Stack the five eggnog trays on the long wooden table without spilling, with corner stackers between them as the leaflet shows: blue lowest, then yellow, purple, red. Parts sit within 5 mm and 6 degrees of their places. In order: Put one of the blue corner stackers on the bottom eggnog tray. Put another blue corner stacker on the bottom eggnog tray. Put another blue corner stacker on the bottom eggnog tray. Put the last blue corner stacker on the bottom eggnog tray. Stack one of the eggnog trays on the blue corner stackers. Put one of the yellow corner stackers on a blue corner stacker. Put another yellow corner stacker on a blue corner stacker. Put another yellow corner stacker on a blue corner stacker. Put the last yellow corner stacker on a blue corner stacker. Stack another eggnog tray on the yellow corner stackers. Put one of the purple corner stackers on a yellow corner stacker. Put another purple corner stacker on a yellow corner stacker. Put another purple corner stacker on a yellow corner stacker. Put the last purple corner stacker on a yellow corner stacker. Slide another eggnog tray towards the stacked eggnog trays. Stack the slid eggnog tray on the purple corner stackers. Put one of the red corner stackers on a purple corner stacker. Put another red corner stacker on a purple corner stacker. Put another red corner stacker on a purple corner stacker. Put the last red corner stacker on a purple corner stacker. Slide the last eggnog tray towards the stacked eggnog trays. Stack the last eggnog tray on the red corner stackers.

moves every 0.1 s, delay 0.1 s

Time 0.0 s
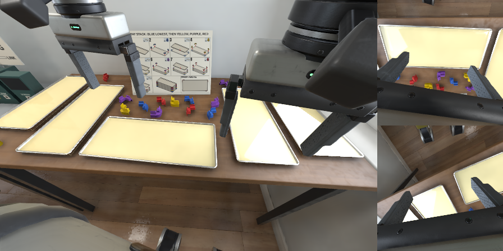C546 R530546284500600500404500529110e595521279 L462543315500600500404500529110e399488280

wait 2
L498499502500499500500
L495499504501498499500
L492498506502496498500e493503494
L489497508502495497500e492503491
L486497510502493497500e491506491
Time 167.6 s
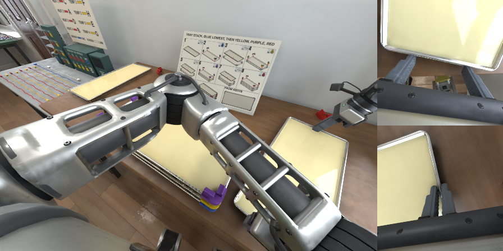C546 R625600341472595514569510572007e609542269 L545601257513598514572500431086e495542307

R488497493 L511494514
R488494493 L511491514
R488492493 L511488514
R488487494 L511485514
R488484494 L511481513
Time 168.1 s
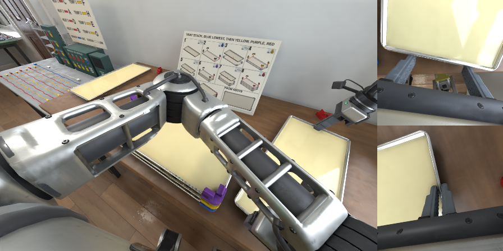C546 R625598341472595514569510571007e609542268 L544598257513598514572500431086e495541308

R488481493 L510478513
R488479493 L510476513504498496500
R489477494 L510476513
R489477494 L510476513
R488478494497498503500 L509476513
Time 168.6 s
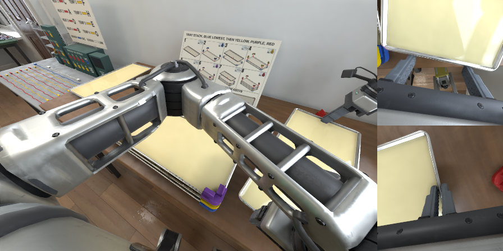C546 R625587341472595514569510571007e610537267 L544588257513598514572500431086e495537308

R488478494 L509476513e497480502
R489478493 L509476513e497475501
R489479493 L508477513e495479503
R489482494497499504500 L507480514503498496500e493482504
R488484494 L506483515e492482504
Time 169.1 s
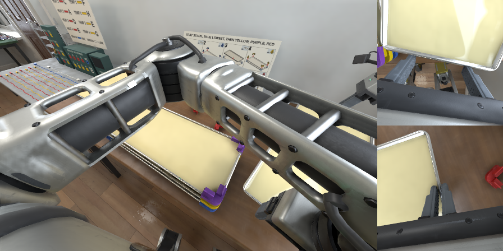C546 R625577341472595514570510571007e610532267 L544578257513598514572500430086e494529308

R488488495497499503500 L505487516504498495500e491483504
R488492494497500503500 L505490516504499495500e490486505
R488495494 L503493517503499496500e489490506
R487496494497500504500 L502494518504500496500
R486496495498501504500 L500495520504500495500
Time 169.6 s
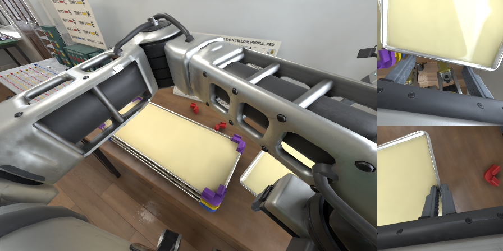C546 R624574341473595515572510569007e611530266 L540575260514598513569500428086e489523311

R486497495498501504500 L500495520504500495500
R486497495498501504500 L499495521503501496500
R485497494497502504500 L497495522503501496500
R484497494497502504500 L496495523503502495500
R483497494498502503500 L495495524504502495500
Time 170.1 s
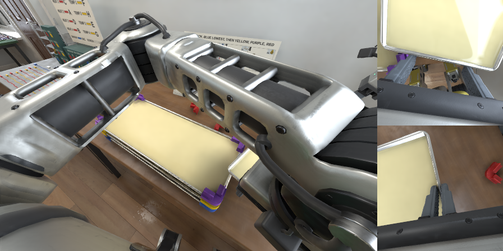C546 R623574340473595517576510564007e613531264 L534575265514598512565500424086e483523315

R482497494498503503500 L494495524504502495500
R481497493497503504500 L493495525503503495500
R480497493497503504500 L491495527503504495500
R478497494498504504500 L491495528503504495500
R477496493498504504500 L490495528504504495500
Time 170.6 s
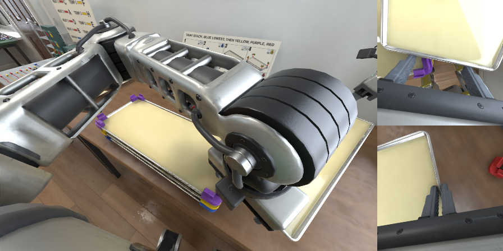C546 R621574339476595520583510554007e617532259 L523575275516598510555499417086e464526322

R475496493498504504500 L489494529504505495500
R474496492498505504500 L487494530503505495500
R472497491498505505500 L486494530503506494500
R470496490499505505500 L486494531504506494500
R468495490499506505500 L485495532504507495500
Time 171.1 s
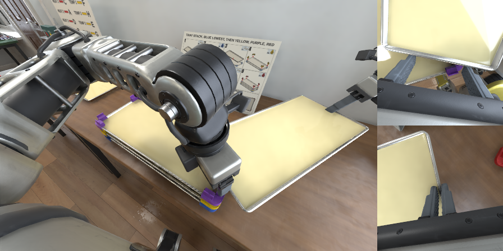C546 R616574337479595523590510543007e620533254 L511574286518598507544499410086e446528323

R466496489499506505500 L484495533503508495500
R464497489499506505500 L483494533503508494500
R462496488499507505500 L482494533503509494500
R460496487499507505500 L482495533503509494500
R458496486499507505500 L481495533503510494500
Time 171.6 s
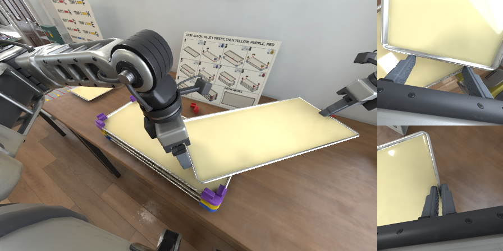C546 R607574332483595527596509526007e624533247 L495574301519598504527498404086e418533317

R456496485500508505500 L481495533504511495500
R454495485500508505500 L481496531504511495500
R453495484500507505500 L482496530503511495500
R452496484499507506500 L482496529503512495500
R451496484500508506500 L484495527503512494500
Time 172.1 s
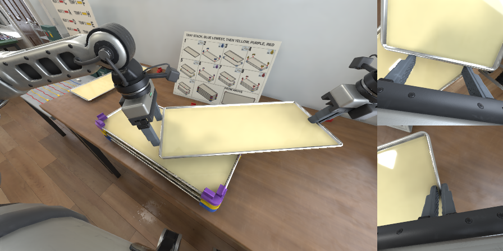C546 R594574324490595530599509506007e626533241 L478575316519598500506499400086e399536304

R451496483500508505500e499495503 L485496525502512494500
R451495483501507505500e497494507 L487496523502512495500
R452495485501507505500e497496509 L488496521502511495500
R452495485501506505500e496496512 L490496519502511495500
R453495486501506505500 L491496517501511495500
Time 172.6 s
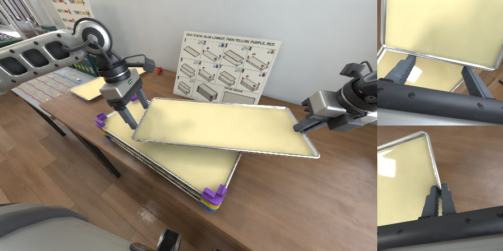C546 R578573315496595531599509486007e626531242 L462574330519598496487499401086e391536296

R454496487502506506500 L493496516501511495500
R455496488502506506500 L494496514501511495500
R456495489502505505500 L496496512501511495500
R458494490502505505500 L497497510500510495500
R459495491502505505500 L498497509500510494500
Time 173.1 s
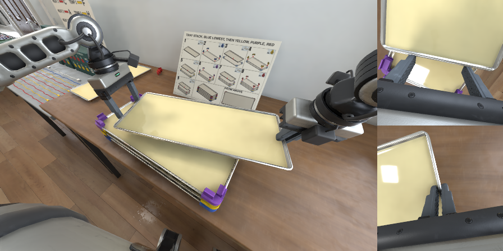C546 R562574307500595532595509471007e623529249 L451575340518598494471499404086e390536295

R460495492503505505500 L499497508500510495500
R461495492503504505500 L500496506500510495500
R463495494503504506500 L501496505500509495500
R465495495503504506500 L502497504499509495500
R466495496503504505500e482493522 L503497503499509495500
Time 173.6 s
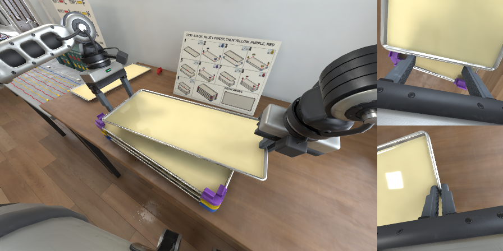C546 R548574300504595531591510459007e616527260 L442575347518598492460500409086e390536295

R467494497503504505500e481491521 L504497502499509496500
R469494498503503505500 L505497501499508496500
R471495499504503505500 L506497500499508495500
R473495500504503505500 L507496499499507495500
R474495501503502506500 L508496498499507496500e502497503
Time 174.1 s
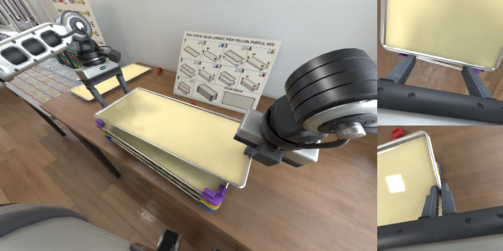C546 R538573295507595531587510452007e607523270 L436575351517598491452500412086e391536295

R476494502503502506500 L509496498499507496500
R478495503504502505500 L510497497498507495500
R480495504504501505500 L510497496498506495500
R481494505504501505500 L511497496498506496500
R483494505504501505500 L512497495
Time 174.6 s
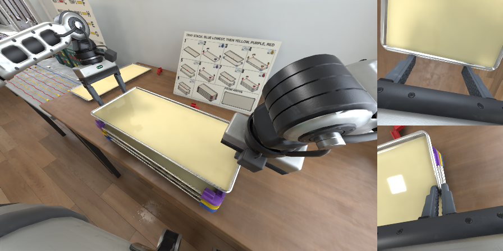C546 R532574293508595530585510448007e601522275 L433575353517598490448500415086e391536296

R484495506 L513497494
R485495506504500505500 L513497494498505496500
R486494507
hold
hold
